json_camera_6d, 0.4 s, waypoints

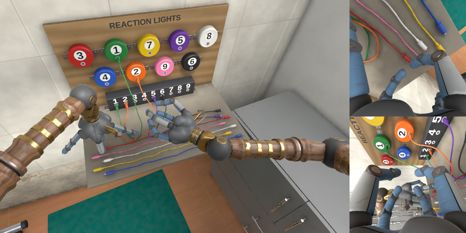R -76 -13 833, -79 -43 44, -40 90 16, 55, tips 0 -37 179, 37 0 179, 0 37 179, -37 0 179. L -305 117 902, -4 64 77, 32 73 -60, 19, tips 0 19 163, 145 0 158, 0 -19 162, -146 0 158. Base. Camera 821, 4 -64 -77
{"right": {"position": [-0.076, -0.013, 0.833], "rotation": [0.464, 0.046, 0.885, -0.399, 0.902, 0.162], "gripper": 0.055, "thumb": [0.000, -0.037, 0.179], "index": [0.037, 0.000, 0.179], "middle": [0.000, 0.037, 0.179], "ring": [-0.037, 0.000, 0.179]}, "left": {"position": [-0.305, 0.117, 0.902], "rotation": [0.946, -0.225, 0.235, 0.323, 0.735, -0.597], "gripper": 0.019, "thumb": [0.000, 0.019, 0.163], "index": [0.145, 0.000, 0.158], "middle": [0.000, -0.019, 0.162], "ring": [-0.146, 0.000, 0.158]}, "base": [0.000, 0.000, 0.000]}

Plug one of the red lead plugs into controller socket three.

{"right": {"position": [-0.092, 0.000, 0.759], "rotation": [0.375, -0.045, 0.926, 0.037, 0.999, 0.034], "gripper": 0.055, "thumb": [0.000, -0.038, 0.179], "index": [0.038, 0.000, 0.179], "middle": [0.000, 0.038, 0.179], "ring": [-0.038, 0.000, 0.179]}, "left": {"position": [-0.305, 0.117, 0.902], "rotation": [0.946, -0.224, 0.235, 0.322, 0.735, -0.596], "gripper": 0.019, "thumb": [0.000, 0.019, 0.162], "index": [0.147, 0.000, 0.156], "middle": [0.000, -0.019, 0.162], "ring": [-0.145, 0.000, 0.158]}, "base": [0.000, 0.000, 0.000]}
